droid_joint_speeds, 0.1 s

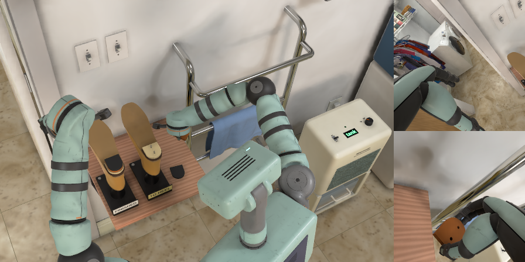R joints 110 58 -113 98 -137 95 -77, 571 -276 157, 4 0 -100, 44 -90 2, 48, tips 13 9 105, 18 69 105, 3 69 105. L joints 150 65 -85 67 148 -126 80, 488 213 652, 0 0 -100, -100 0 0, 81, tips 13 10 103, 18 -89 104, 3 -90 105. Torso joints 203. Base. Camera -166 504 1559, 40 -46 -79, -73 -69 4

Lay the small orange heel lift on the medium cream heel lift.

[0.14, -0.19, 0.03, -0.25, 0.27, 0.50, 0.17, 0.59, 0.000, 0.000, 0.000, 0.000, 0.000, 0.000, 0.000, 0.000, 0.000, 0.00, 0.00, 0.00, 0.00, 0.00, 0.00, 0.00, 0.00, 0.000, 0.000, 0.000, 0.000, 0.000, 0.000, 0.000, 0.000, 0.000, 0.000, 0.000, 0.000, 0.00]
